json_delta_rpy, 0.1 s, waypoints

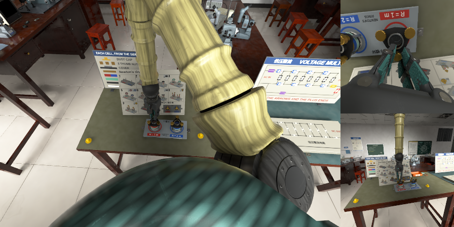R 595 -304 82, 0 0 -100, 89 45 0, 17. Base. Head -38 54. Camera 108 -46 833, 47 -36 -81, -62 -79 0

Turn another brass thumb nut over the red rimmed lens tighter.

{"arm": {"position": {"x": 0.1, "y": 1.1, "z": 0.5}, "rotation": {"roll": -0.4, "pitch": 0.2, "yaw": -24.5}, "grip": 0.00}, "head": {"pan": 0.5, "tilt": -0.3}}
